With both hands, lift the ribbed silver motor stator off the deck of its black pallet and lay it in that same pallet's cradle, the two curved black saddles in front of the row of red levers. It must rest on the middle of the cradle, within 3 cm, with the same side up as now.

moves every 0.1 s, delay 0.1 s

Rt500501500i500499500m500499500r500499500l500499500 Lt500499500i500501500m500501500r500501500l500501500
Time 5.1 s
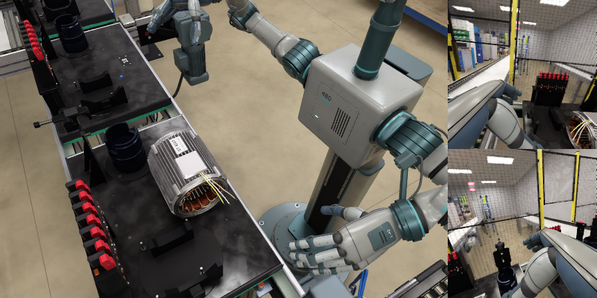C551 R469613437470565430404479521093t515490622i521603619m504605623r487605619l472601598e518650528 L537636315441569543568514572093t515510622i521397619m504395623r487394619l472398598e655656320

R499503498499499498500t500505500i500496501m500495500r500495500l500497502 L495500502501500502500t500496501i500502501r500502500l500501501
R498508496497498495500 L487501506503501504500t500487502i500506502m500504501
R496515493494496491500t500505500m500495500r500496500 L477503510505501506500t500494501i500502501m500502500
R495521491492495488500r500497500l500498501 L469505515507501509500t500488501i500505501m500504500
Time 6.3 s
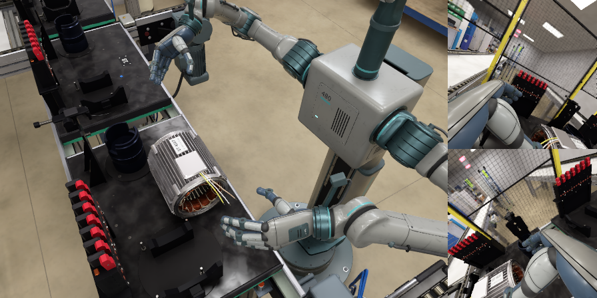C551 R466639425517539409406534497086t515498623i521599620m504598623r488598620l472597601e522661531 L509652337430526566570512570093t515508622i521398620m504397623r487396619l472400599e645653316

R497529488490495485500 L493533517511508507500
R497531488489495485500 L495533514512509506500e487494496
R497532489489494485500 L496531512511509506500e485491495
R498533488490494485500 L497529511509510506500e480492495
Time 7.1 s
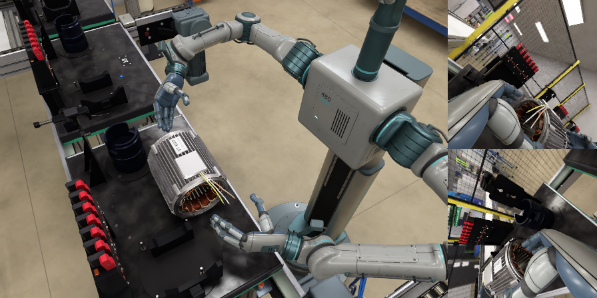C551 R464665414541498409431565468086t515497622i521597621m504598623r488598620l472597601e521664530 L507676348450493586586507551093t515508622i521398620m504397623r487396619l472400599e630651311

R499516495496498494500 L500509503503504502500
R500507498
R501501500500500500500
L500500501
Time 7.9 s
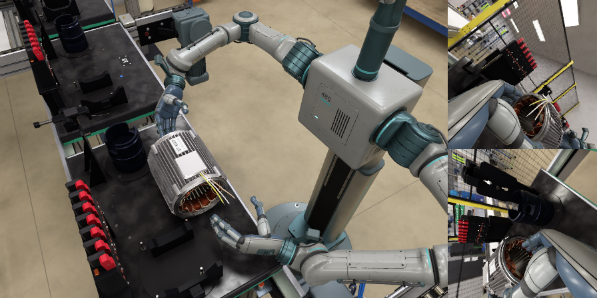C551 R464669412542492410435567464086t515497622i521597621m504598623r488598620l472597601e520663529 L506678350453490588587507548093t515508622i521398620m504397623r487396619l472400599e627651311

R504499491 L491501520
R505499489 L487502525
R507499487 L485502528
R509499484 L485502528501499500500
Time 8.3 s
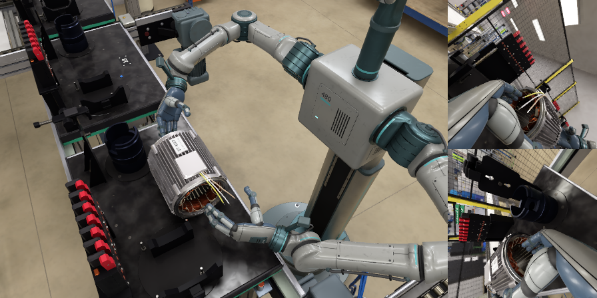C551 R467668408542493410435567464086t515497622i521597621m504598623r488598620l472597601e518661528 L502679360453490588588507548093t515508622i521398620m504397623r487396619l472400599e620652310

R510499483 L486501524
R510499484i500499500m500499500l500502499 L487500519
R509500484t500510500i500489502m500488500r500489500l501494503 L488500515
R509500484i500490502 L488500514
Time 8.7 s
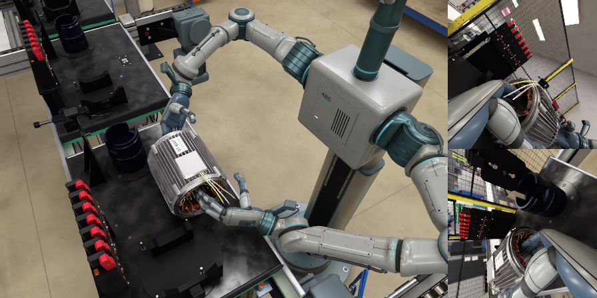C551 R471668401542492410435567464081t515499623i521594622m504595623r488595620l472597601e515658526 L496679369452489587587507548093t515508622i521398620m504397623r487396619l472400599e612653311

R508500485t500510500m500489500r500490500l500492503 L489500513
R507499487t500508500m500488500r500490500l500490503 L491500512
R506499491t500507499i501498500m500488500r500489500l500491503 L494499509
Rt500506499m500488499r500489500l500503499
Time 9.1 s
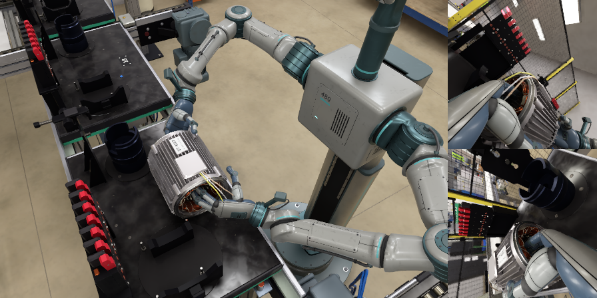C551 R473668396542492409435567464057t515511622i520589623m504578623r488580620l473586605e513655524 L492679374452489587587507549093t515508622i521398620m504397623r487396619l472400599e606653311

Rt500506499i501499500m500487499r500488500l499507498
R503498498t500507500m500488500r500487500l499506498 Lt500500501
Rt500507500m500501500r500494500
Rt500507500r500499499
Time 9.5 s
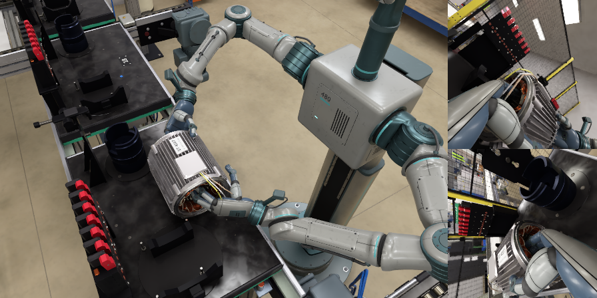C551 R473669395542493409435567464047t515518622i521588623m504571624r488569620l472592603e513655524 L491679374452489587587507549093t515508622i521398620m504397623r487396619l472400599e606653311

Rt501504499i500492501m500494498r500502499l500499500
Rt502520494i500482500m500487496
Rt503533487i500473499m501482495r500496499
Rt504537485r500494499l499502499
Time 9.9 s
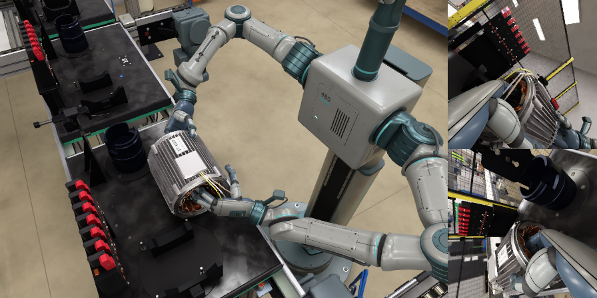C551 R474668395542492410435567464040t516521621i519581623m504571623r488571619l473591603e513655524 L492679374452489587587507549093t515508623i521398620m504397623r487396619l472400599e606653311

Rt504538484i501480498m501480494l499503499
Rr500494499
Rt503537484l500502499 L501499500
R501496499l500499500 L502497500
R501494499 L502495500
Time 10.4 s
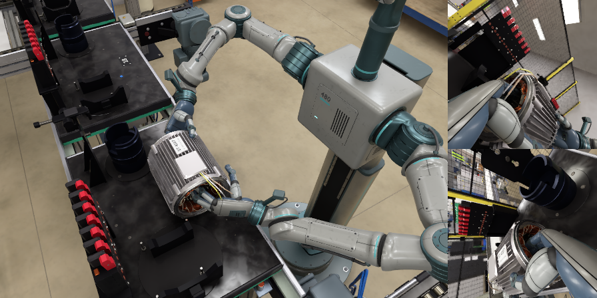C551 R474668395542492410435567464039t516521622i519580623m504571624r487570620l472595602e513655524 L492678374452489587587507549093t515508623i521398620m504397623r487396619l472400599e606653311

R501492499r501493498l500504498 L501493500
R501490499 L501491500t500498500r500504500l500503502
R501488499i502477497m501481494l500505498 L501489500t500489501i501503501m500503500
R501486499t505537484r500494499 L502487500t501481502i502507502m500505501
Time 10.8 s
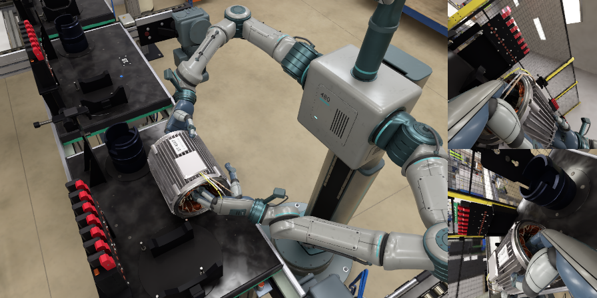C551 R474668395542493410436568465039t514522621i518581623m504572624r488571620l472599600e513655524 L491676374452490587587505549091t515504623i517400620m504397623r488400619l472402600e607652311

R501483499 L502485501t501482502i504507502m500505501r500501500
R502481500 L503483502498501503500t500485500i505507502m500504500
R504478501498500504500 L505480503t501472498i505514503m501507501
R507474502497500505500 L507476504495500506500t502465495i506517503m501509500
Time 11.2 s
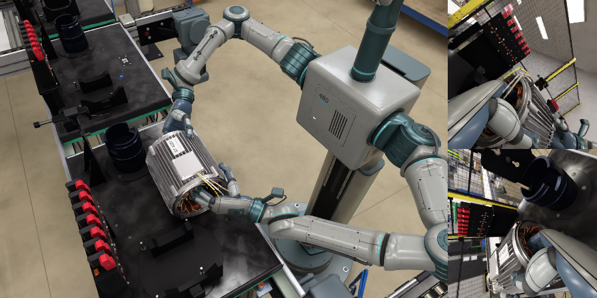C551 R472666394542492410437569465039t517524621i517584622m503574625r487572620l472600599e513654524 L490674373452488587588502548075t516494624i513405620m502403624r488400619l472403601e608651311

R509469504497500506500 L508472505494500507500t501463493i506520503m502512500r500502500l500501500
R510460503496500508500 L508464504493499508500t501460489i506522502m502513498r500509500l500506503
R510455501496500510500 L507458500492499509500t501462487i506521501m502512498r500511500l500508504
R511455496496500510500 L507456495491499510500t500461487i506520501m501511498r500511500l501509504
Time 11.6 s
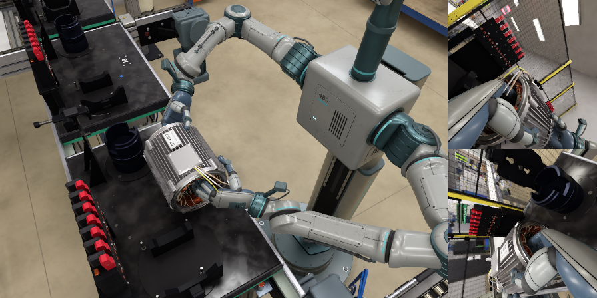C551 R473655394543491410434565462037t520528620i516585622m503575626r487572620l472600599e513653524 L491664374454487588588508547055t522486623i514417622m503416623r488408620l472408603e610648311

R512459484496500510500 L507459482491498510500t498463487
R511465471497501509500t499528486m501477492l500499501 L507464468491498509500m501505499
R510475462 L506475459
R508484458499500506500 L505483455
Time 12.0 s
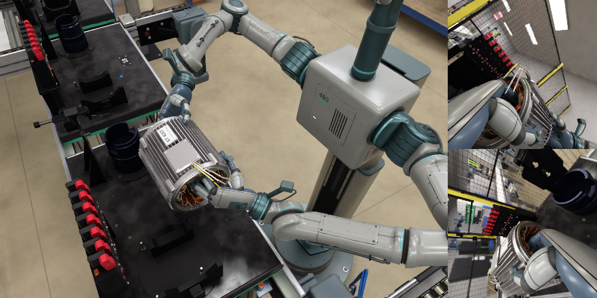C551 R474645383543490410430560460035t522530620i515585622m502575625r487572620l472599600e508643517 L492654362455487588587515547051t526488623i514421623m503422622r488415620l473414605e616646311

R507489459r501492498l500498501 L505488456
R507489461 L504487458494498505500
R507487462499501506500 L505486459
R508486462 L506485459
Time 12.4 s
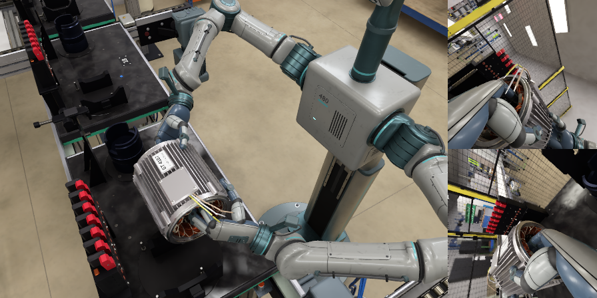C551 R474646364543490410430560460035t522530620i515585622m502575625r487572620l472597601e501633501 L491655343455487588587515546051t526488623i514421623m503423622r488415620l473414605e618644311

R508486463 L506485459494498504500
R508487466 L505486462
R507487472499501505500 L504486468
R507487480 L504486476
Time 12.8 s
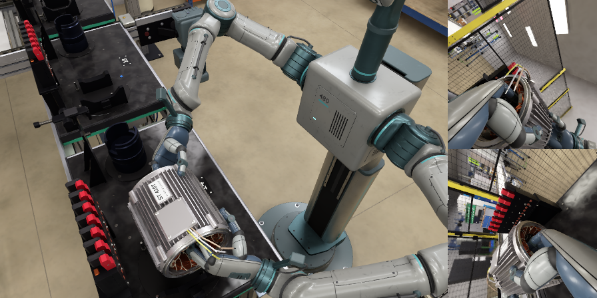C551 R475647346543490410430560460035t522530620i515585622m502575625r487572620l472597601e497629485 L491656325456487589588515546051t526488623i514422623m503423622r488415620l473414605e616644312

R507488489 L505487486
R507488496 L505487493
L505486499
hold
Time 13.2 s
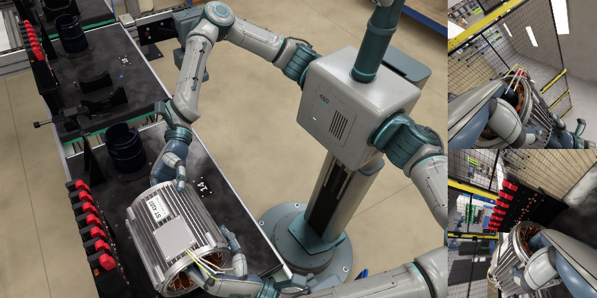C551 R475649341542490410430560461035t522530620i515585622m502575625r487572620l472597601e496629479 L491658320456487589588515546051t526488623i514422623m503423622r488415620l473414605e614645312

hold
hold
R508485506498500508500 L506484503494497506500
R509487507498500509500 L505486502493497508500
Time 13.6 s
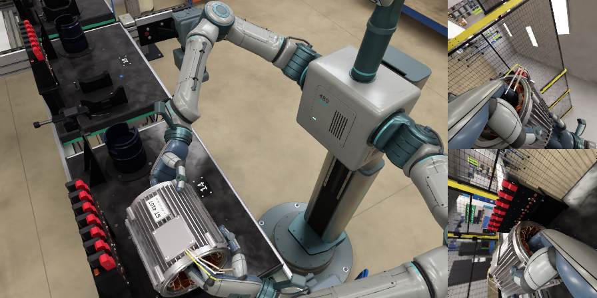C551 R475649341542490410430559460035t523530620i515585622m502574625r487572620l472597601e496628479 L491658320456487589587516546051t526488623i514422623m503423622r488415620l473414605e614645311

R509489507497500510500 L505488503492498509500
R509489508497500510500 L505488503492498509500
R509489508496500510500 L505488504492497509500
R509489508496500511500 L505488504492497509500
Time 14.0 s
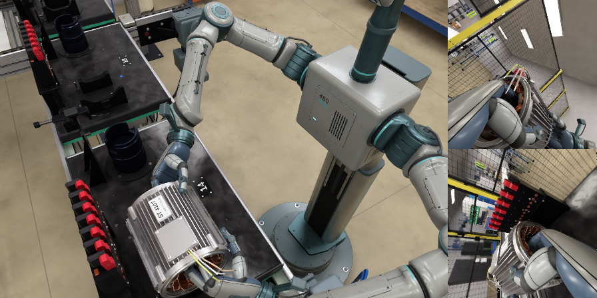C551 R476651342542489410426553459035t523530620i515585622m502574625r487572620l472597601e496630480 L491660320457487589586523545051t527488622i514422623m503423622r488415620l473414605e612647311

R510489508497500511500 L506488504491497509500
R510489508497500511500 L505488503492497509500
R510489508496500511500 L505488503492497510500
R509489507496500511500e500498501 L505488503492497510500
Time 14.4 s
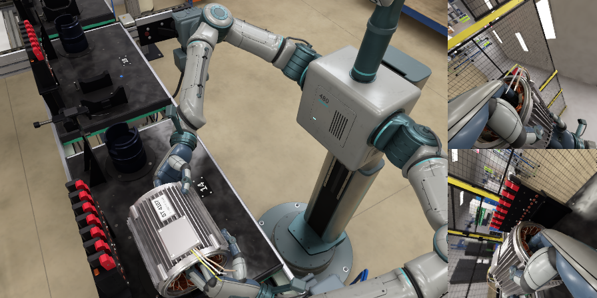C551 R477653343543489410422546457035t523530620i514585622m502574625r488571620l472597601e495631481 L491662321458488590584531543051t529489622i514423623m503423622r488415620l473414605e611650311

R508489507496500511500e500498500 L505488503492497509500
R508489507496500511500e500498500 L505488503492497509500
R509492508497500510500e500499500 L505490503493497508500
R509493508e500500499 L505492503
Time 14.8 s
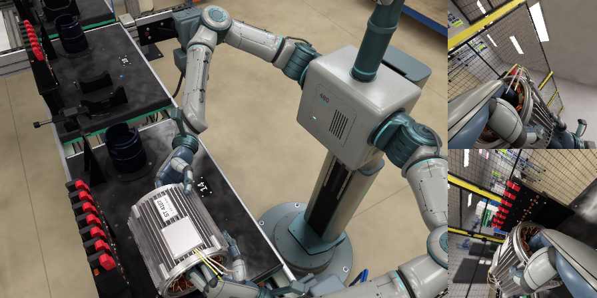C551 R477655343543488411419540456035t524530620i514585622m502574625r488570620l472597601e494633481 L492665321459488590582538542051t529489622i514423623m503424622r488415620l473414605e609651311

R508494507e501498499 L505493503494497505500
R506498506t497522491i504479499m502484495r500495499e501497498 L504497502t494461489i505512499
R506499505t499508498i502493501m501494499r500498500e500500498 L504499501t493472495i505504500m501494501r500496501l499497499
R505499504t500499500i500501500m500501500r500501500l500501500 L504500500t493500501i505489499m501484501r500491501l499492497
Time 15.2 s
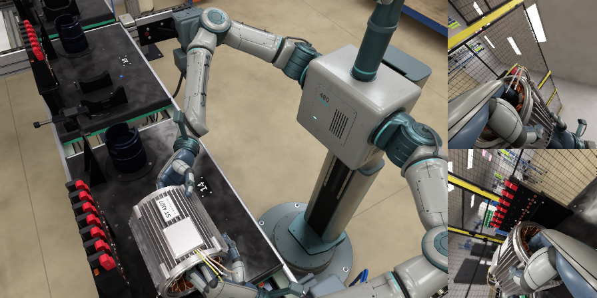C551 R477657344543488411419538456035t524530620i514585622m502575625r487571620l472597601e494635481 L492667321459489591582540542050t529487622i514421623m503422622r488414620l473413605e607653311

R504499504t500497500i500503500m500503500r500503500l500502499 L503500500t489516500i505478497m501478501r500484500l499488495
R504500504t500495500i500503500m500504499r500504499l500502499 L503501500t490520500i505478496m501481500l500490495
R503502503t496479502i504510499m501512498r500517499l500502499 L503503501t489521498i505481496m500489500r500491499
R501504501t494472502i505515496m501523497r501518500l500502499 L502505500t494510499i506485496
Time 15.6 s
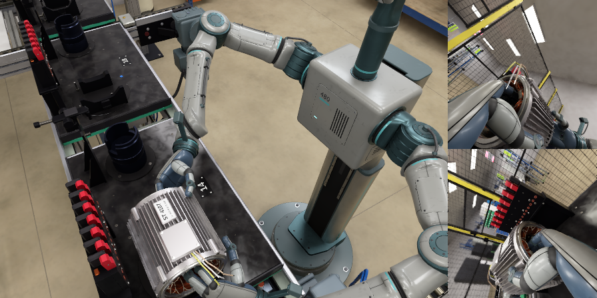C551 R477658344544488411418536455052t523522621i513596620m501582625r487579620l472599600e493637481 L491669321458490590580543542090t518505623i516403620m504398623r487398620l472401600e605654311

R500506499501499503500t493476501i510513496m501516498r500516500l500502499 L501506499499498501500t497503499i507487496l500499499
R498506499t495487500i509508498m502509499r500509500 L500507498i507491497
R498506499i507503499m502501500r500507500 L499505498t500499500i507493497
Ri502498501 Li506495498
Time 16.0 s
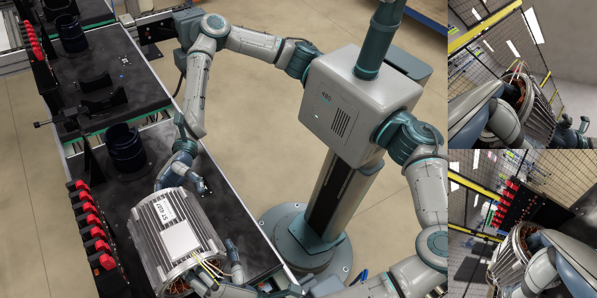C551 R476659344545489411418534455091t516498622i523609617m503599623r487597620l472601599e492640480 L491672321457490590579544543093t515508622i522395618m504397623r487396620l472400599e605656311

R500502500501500500500t499499500i499495502 Li504496498
Ri498494502 Li503497499
Ri498493503 Li502498499
R499500503i499493502l500499501 L503499497i501499499
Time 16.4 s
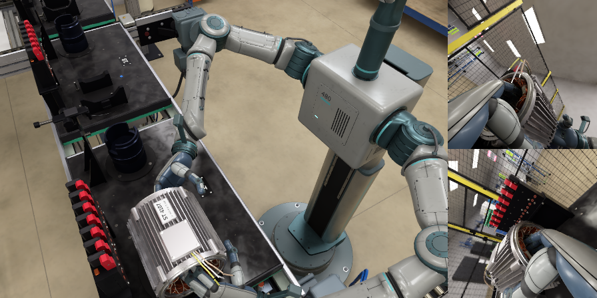C551 R476660344545490411418534455088t515497622i522602619m504598623r488599620l472601599e492640480 L491672321457490590579543543093t515508622i524394618m504397623r487396620l472400599e604656311

R496499509l500497502 L507500492i501501500
R493499514l500496502 L512500487i500504502
R491499517 L514501484i499506502
R489498518501500499500 L515500480500500499500i498505502
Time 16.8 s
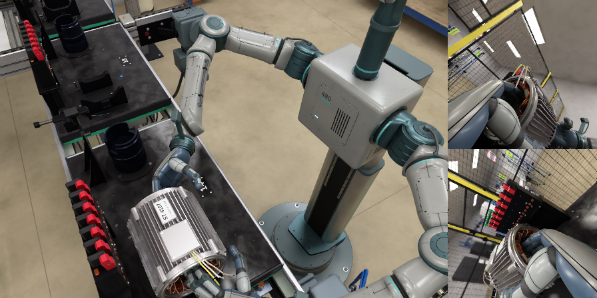C551 R474660349545490411418534455086t515497622i521597621m504598623r488599620l472597601e492644486 L496672316457490590579544543093t515508622i524398619m504397623r487396620l472400599e607656311

R488498518503500495500 L516499476502500495500i498501500
R489495518505500492500t500493500i500506498m500507500r500507500l500505498 L519495473505500492500t500502500i498497499m500498500r500499500l500499499
R489491520506500489500 L524491468507500489500i499496499
R493484524506500488500e507498520 L529484470507500488500r500499500
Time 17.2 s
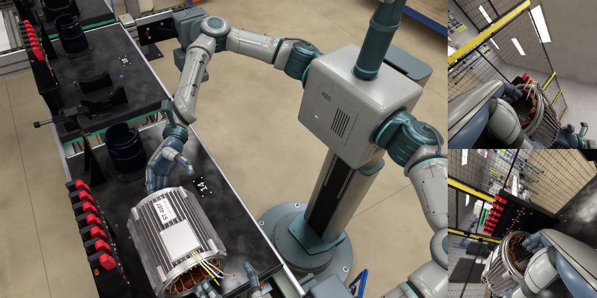C551 R469658357543491410422546458093t515492622i521602619m504604623r488605620l471600599e494648493 L504670304455490589583532545093t515510622i521397619m504396623r487395620l472399599e614654310

R501477527506500488500 L532475480506500488500l500499500
R508472527506500490500 L533470491505500489500
R511471525505499491500 L532469497505501491500
R511474521505499492500 L527472498504501493500
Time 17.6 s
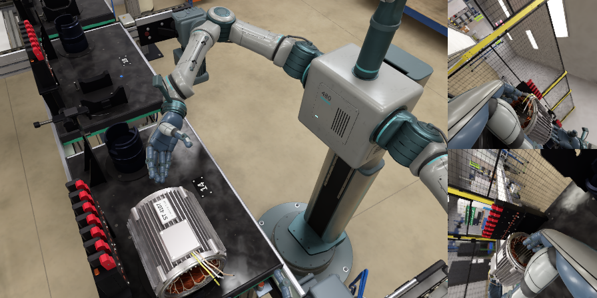C551 R471647368542491409431561462093t515490622i521603619m504605623r488606619l472601599e498643503 L517659298454489588587514547093t515510622i521396619m504395623r487395620l472398598e631649312

R508480515504499494500 L519479499503500494500
R505487509502500497500 L512487499502500496500
hold
L501498500
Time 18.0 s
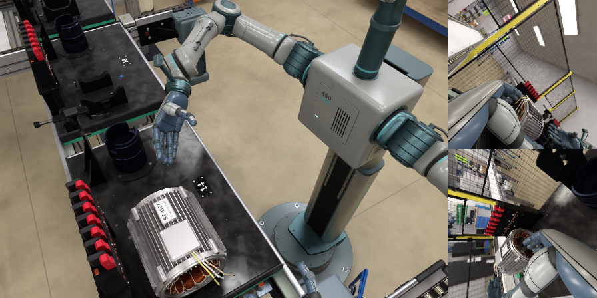C551 R473641373541492409434567465093t515490622i521603619m504605623r488606619l472601599e501641507 L523652298453490588588507548093t515510622i521396619m504395623r487395620l472398598e638649313

hold
hold
R500499500
hold
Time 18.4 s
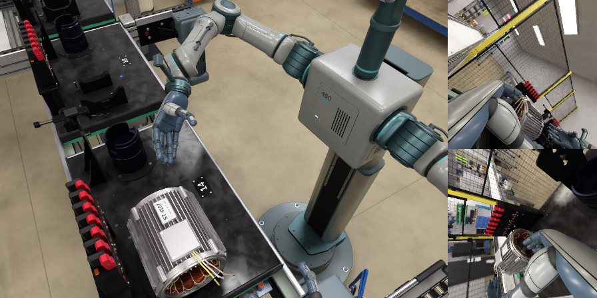C551 R473641373541492409434567464093t515490622i521603619m504605623r488606619l472601599e501641506 L523652298453490588588507548093t515510622i521396619m504395623r487395620l472398598e638649313

hold
R500500500
hold
hold
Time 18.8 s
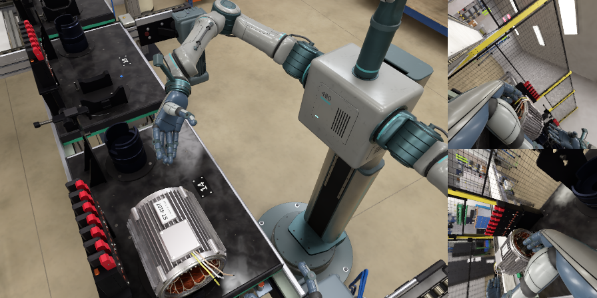C551 R473641373541492409434567464093t515490622i521603619m504605623r488606619l472601599e501641506 L523652298453490588588507548093t515510622i521396619m504395623r487395620l472398598e638649313

hold
hold
hold
hold
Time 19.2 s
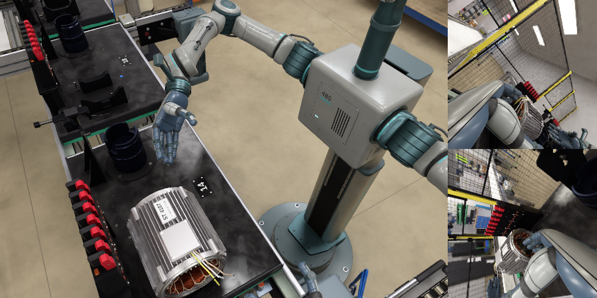C551 R473641373541492409434567464093t515490622i521603619m504605623r488606619l472601599e501641506 L523652298453490588588507548093t515510622i521396619m504395623r487395620l472398598e638649313

done
